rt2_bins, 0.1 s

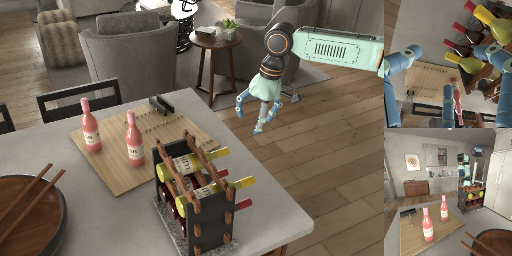R 408 -444 340, 15 -5 -99, 99 0 15, 82, tips 0 -49 146, 42 25 147, -42 25 146. Base. Camera 938 244 954, -34 -72 -60, -90 43 -2

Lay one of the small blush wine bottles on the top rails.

0 128 128 128 128 128 128 108 128 128 128 128 128 128 128 128 128 128 125 128
